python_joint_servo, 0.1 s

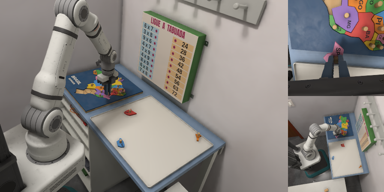R joints -11 26 116 0 38 -71, 518 87 849, 0 0 -100, 99 -13 0, 10. Torso joints 430. Camera -298 -617 1580, 71 41 -57, 56 -82 10
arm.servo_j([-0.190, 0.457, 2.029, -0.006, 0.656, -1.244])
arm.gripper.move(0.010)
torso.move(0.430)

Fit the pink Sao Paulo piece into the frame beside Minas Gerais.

arm.servo_j([-0.309, 0.517, 1.938, 0.004, 0.683, -1.150])
arm.gripper.move(0.000)
